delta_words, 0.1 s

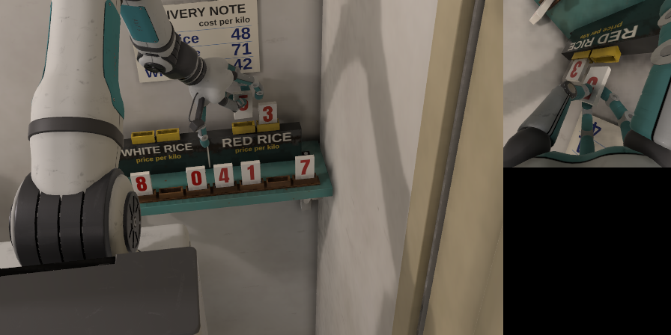R -56 729 1158, 55 73 40, -32 -26 91, 18, tips 0 0 143, 111 -36 130, 15 20 149, -15 21 150, -37 -12 146. Camera 898, -3 62 79, 100 5 0

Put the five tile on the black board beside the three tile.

R left 2 down 4 near 1 tipnear 1 cw 2 tipright 1 close 15t500504497i500500500m496492496r503493497l500499500
